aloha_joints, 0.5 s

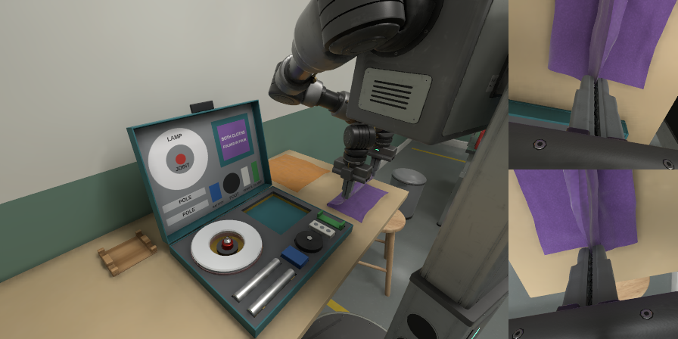R joints 68 40 -117 119 -60 -34 56, 327 -266 72, 0 0 -100, 95 31 0, 2. L joints 66 -15 -118 98 -72 -26 134, 262 -51 71, 0 0 -100, -95 -31 0, 2. Torso joints 899. Base. Camera -225 582 546, 77 -43 -47, -48 -88 2
[1.152, -0.270, -2.060, 1.717, -1.263, -0.452, 2.331, 0.02, 1.191, 0.697, -2.040, 2.084, -1.050, -0.596, 0.979, 0.02, 0.899, 0.000, 0.000, 0.000]

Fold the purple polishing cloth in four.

[1.144, -0.275, -2.064, 1.713, -1.263, -0.458, 2.334, 0.00, 1.183, 0.702, -2.042, 2.088, -1.046, -0.606, 0.974, 0.00, 0.899, 0.000, 0.000, 0.000]
